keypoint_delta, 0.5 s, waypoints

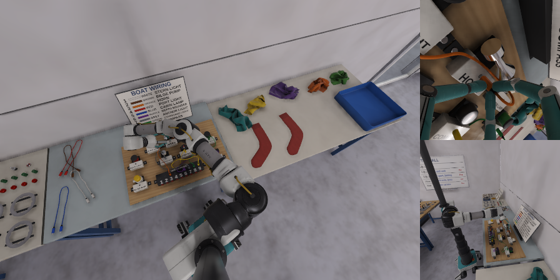R -281 1036 544, 49 74 46, 51 -67 53, 8, tips 0 -12 199, 9 6 199, -7 4 199. Base. Camera 1099, 0 89 46, 100 0 0

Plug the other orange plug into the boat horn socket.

R500505499502495506495505498t500499500i493497498m507498498 B500500500
